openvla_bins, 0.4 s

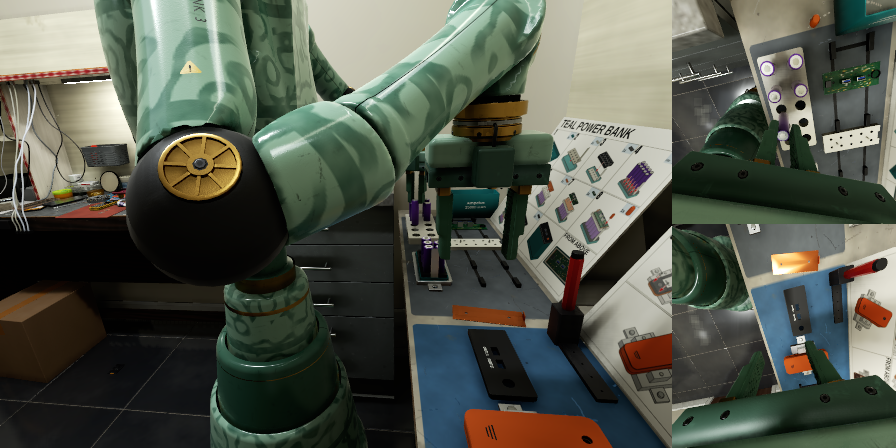R 155 25 389, 6 94 33, 99 -1 -16, 57. L 203 -66 891, 6 94 34, 83 14 -54, 17. Base. Camera 338, -6 -94 -33

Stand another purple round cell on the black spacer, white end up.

128 128 128 128 128 128 133 129 147 60 130 155 137 16 128 128 128
